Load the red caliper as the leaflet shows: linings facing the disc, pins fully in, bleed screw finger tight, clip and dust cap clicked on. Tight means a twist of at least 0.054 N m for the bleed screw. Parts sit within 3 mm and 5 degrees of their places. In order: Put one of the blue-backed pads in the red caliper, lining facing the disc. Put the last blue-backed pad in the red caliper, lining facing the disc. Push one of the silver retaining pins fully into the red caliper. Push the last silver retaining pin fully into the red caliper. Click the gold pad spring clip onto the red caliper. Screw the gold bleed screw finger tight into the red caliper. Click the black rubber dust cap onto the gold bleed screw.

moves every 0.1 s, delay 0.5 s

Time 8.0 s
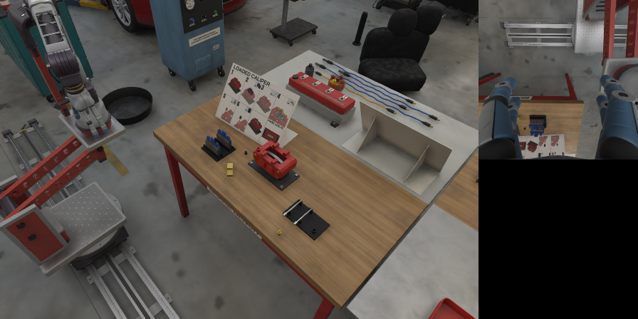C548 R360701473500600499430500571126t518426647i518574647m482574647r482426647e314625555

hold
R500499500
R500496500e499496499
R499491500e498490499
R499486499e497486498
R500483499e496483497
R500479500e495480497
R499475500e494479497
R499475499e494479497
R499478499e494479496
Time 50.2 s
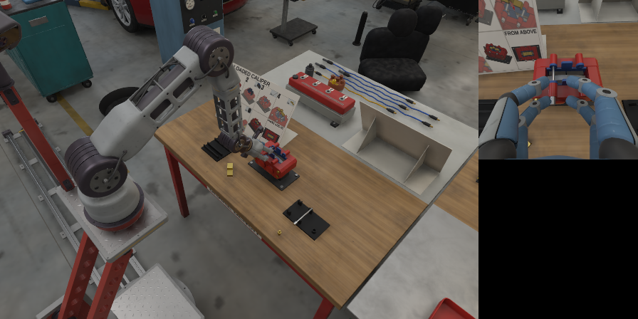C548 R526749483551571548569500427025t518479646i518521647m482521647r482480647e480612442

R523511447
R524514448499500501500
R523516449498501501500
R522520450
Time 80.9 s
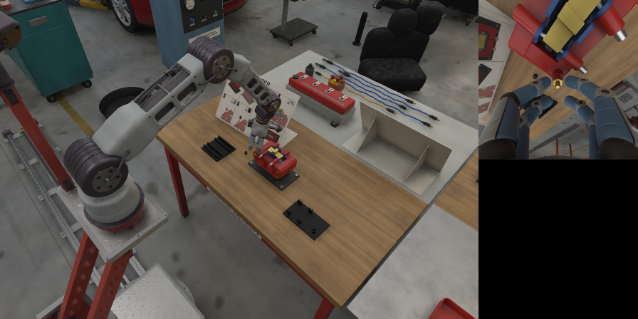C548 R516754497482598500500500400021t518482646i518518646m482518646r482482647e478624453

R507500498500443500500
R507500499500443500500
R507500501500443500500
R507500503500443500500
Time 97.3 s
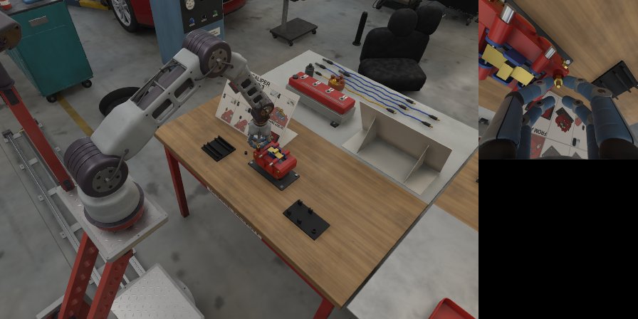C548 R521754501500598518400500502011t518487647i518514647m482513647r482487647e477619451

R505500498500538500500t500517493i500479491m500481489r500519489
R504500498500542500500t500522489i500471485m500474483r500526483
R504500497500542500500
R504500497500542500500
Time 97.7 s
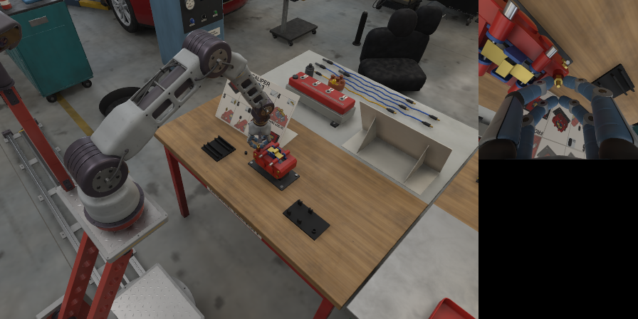C548 R521754501500598518400500501012t518487647i518515646m482507647r482493647e477619451

R503500496500541500500m500475485
R503500496500541500500
R502500495500542500500
R501500495499544500500
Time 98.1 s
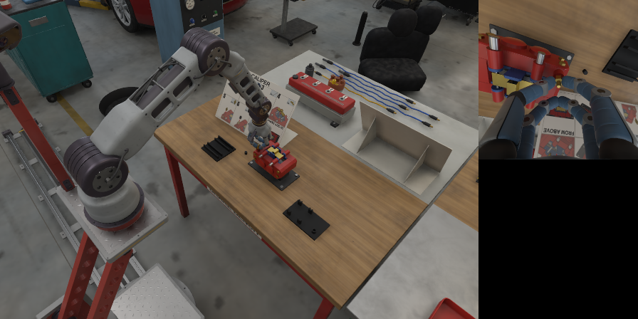C548 R523754500509598515414500552007t518490647i518512646m482505645r482495645e475618452

R501500495499545500500
R500500494500549500500
R498500493500554500500
R497500494500557500500
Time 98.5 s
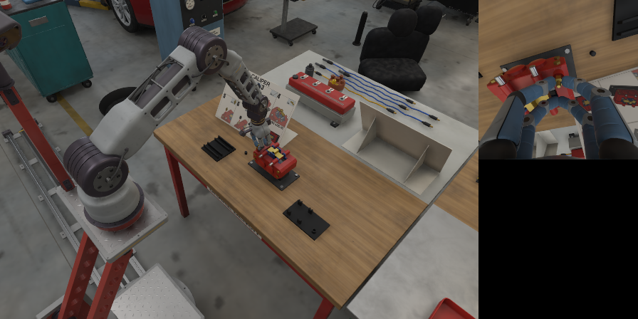C548 R525754498516598508460499592007t518490647i518513646m482505645r482495645e474617453

R496500495500558500500
R495500496500558500500
R494500497499558500500
R493500498499558500500
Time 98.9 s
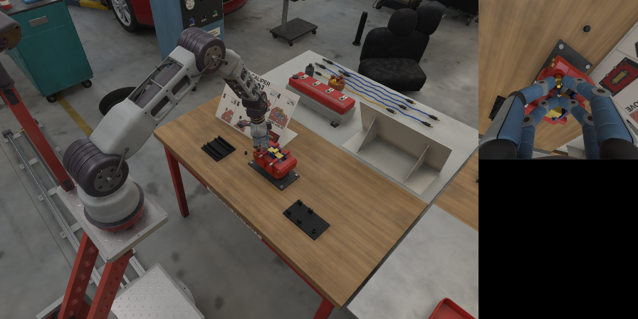C548 R525754495517598495528500596007t518490647i518513646m482505645r482495645e473619455

R493500500500558500500
R494500501500558500500
R494500502500558500500
R495500504500558500500
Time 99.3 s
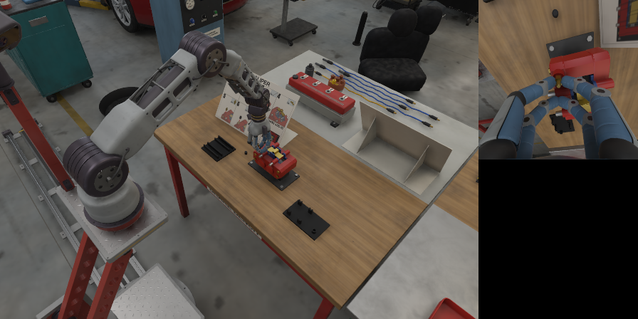C548 R522754493507598484591500541007t518490647i518512646m482505645r482495645e473622457

R495500505500558500500
R497500506500558500500
R498500506500558500500
R500499506500558500500
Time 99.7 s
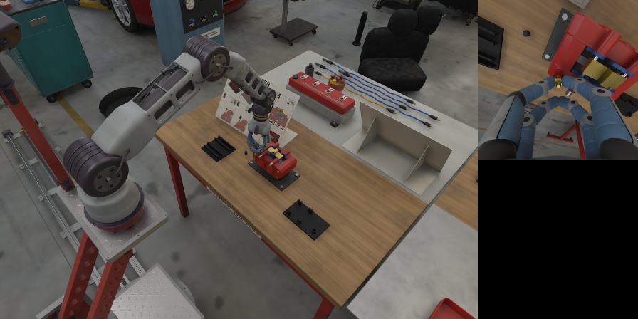C548 R518754493493598484591500458007t518490647i518512646m482505645r482495645e475626456

R501500506500558500500i499474487m500476486r500524486
R503500506500558500500t500510496i500487495m500488494r500512494
R504499505500558500500t500499500i500499500m500499500r500501500
R503499503500543500500i500501500m500501500r500499500
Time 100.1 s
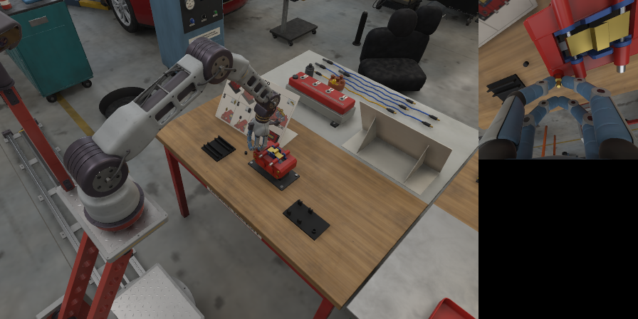C548 R516754496483598495528500404007t518490647i518512646m482505645r482495645e478626454

R502500501500520500500
Rt500501499i500501499m500500499r500500499
Rt500500499i500501499m500501499r500499499
Rt500496499i500505500m500505500r500495500
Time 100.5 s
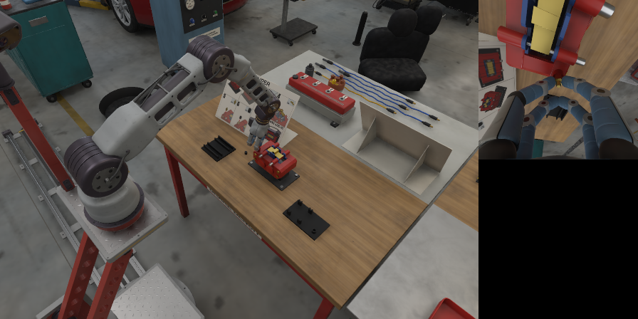C548 R517754499485598509446500416008t518489647i518513646m482505645r482495645e479623452

Rt501494500i500507501m500509501r500491501
Rt501495500i500505501m500509501r500491501
R499500500500496500500t500498500
R498500498500476500500i500499500
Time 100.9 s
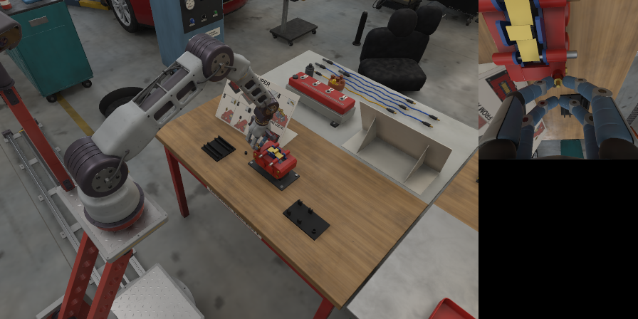C548 R518754500488598513425500434012t518487647i518514646m482507646r482493646e478621451

R496500495500454500500t500501500
R497500493500444500500i500498500
R498500493500442500500r500499500
R500500493500442501500
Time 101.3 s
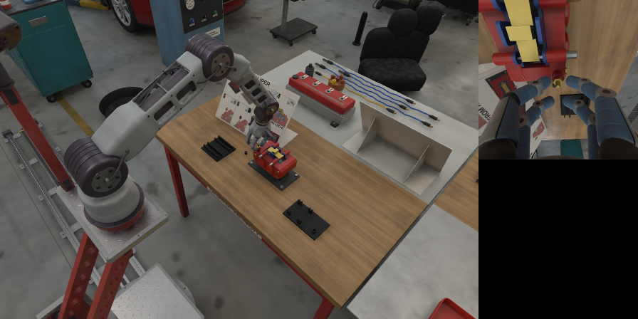C548 R518754500488598513425500434023t519481647i518520646m482516646r482484646e478621451

R500500493500442501500
R503500493500442500500
R504500494500442500500
R506500495500442500500
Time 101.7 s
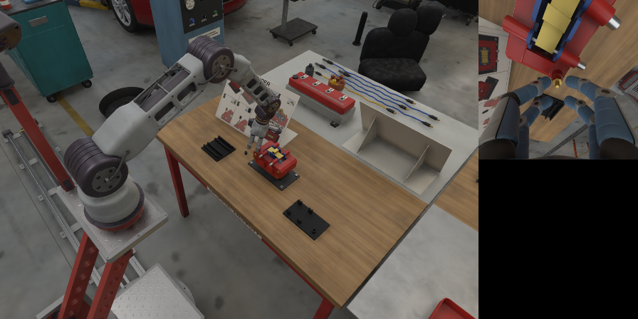C548 R516754497483598503482500402021t518482647i518519646m482517646r482483646e479624452

R506500496501442500500
R507500498501442500500
R507500499500442500500
R507500501500441500500
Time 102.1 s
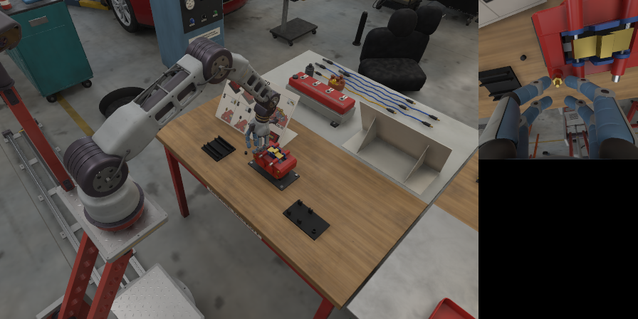C548 R517754494486598488563500423020t518482647i518518646m482517646r482482646e477626455

R507500502500442500500
R507500504500442500500
R506500505500442500500
R504500506501443500500
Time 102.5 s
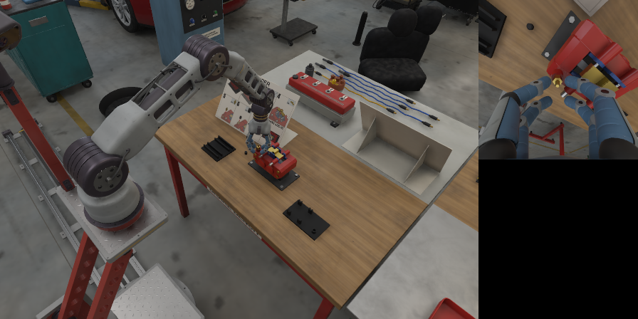C548 R520754492500598483600500498020t518482647i518518646m482517646r482482646e475625456

R503500507501445500500t500501500i500499500m500499500r500501500
R501499507500449500500t500505500i500495500m500496500r500504500
R499500506500452500500
R500500504500461500500t500505500i500495500m500496500r500504500
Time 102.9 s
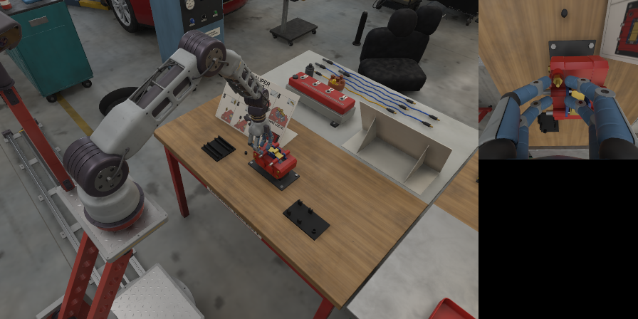C548 R524754494513598488566500575020t518482647i518518646m482517646r482482646e473622457

R500500502500479500500t500505500i500495500m500496500r500504500
Rt500505500i500499500m500496500r500504500
R500500500t500500499i500500499m500496500r500504500
Rt500500499i500500499m500496500r500504500
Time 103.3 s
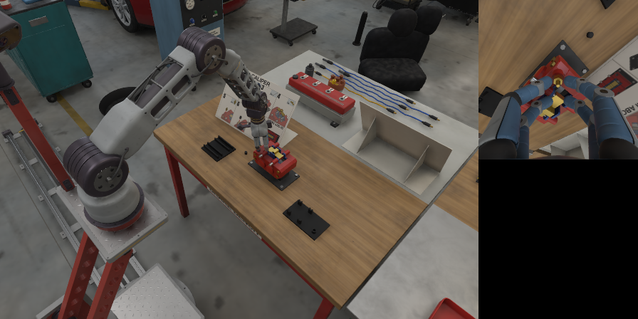C548 R525754497517598501492500600015t518485647i518516647m482516646r482484646e473619455

Rm500496500r500504500
Rm500495500r500504500
Rr500505500
Rt500506498i500491497m500493497r500507497
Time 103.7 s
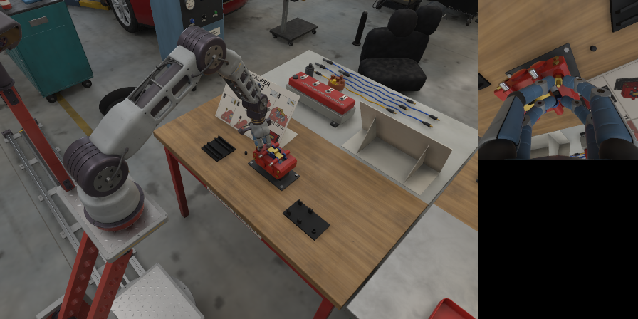C548 R525754498517598506465500594010t518488647i518514647m482511646r482488646e473618454

R500500499500507500500t500514494i500480491m500483490r500518490
R500500497500524500500t500520490i500472485m500473483r500526483
R500500495500538500500i500472485
R500500494500547500500t500520490m500474484r500526484
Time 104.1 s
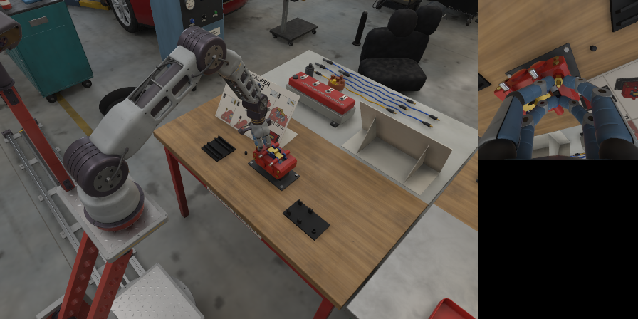C548 R525754498517598506466500594011t518487647i518515647m482507647r482492647e473618454

R499500493500552500500
R497499494500555500500
R496499494499557500500
R495500496499558500500
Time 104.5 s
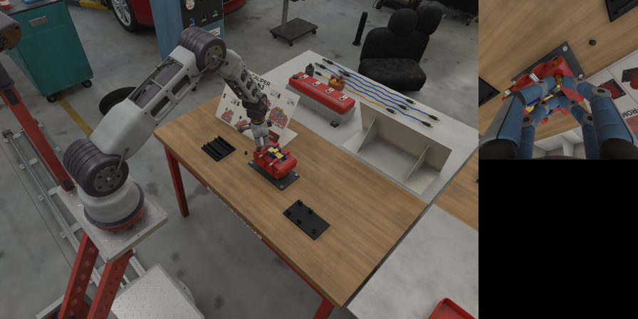C548 R525754497517598502488500599007t518489646i518512646m482505646r482495645e473618454

R494500497500558500500
R493500498500558500500
R493499499500559500500
R493499501500559500500
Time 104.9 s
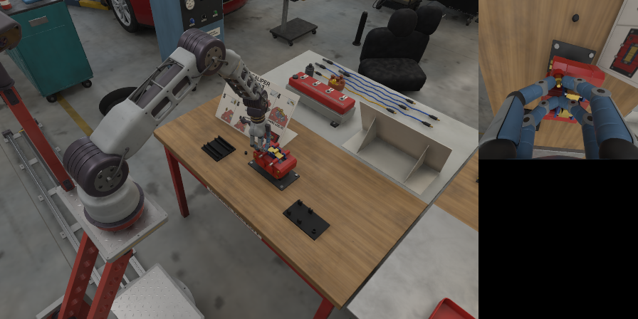C548 R524754494514598490561500579007t518490646i518512646m482505646r482495645e473620456

R494500503500558500500
R495500504499558500500
R496499505499558500500
R497499506500559500500
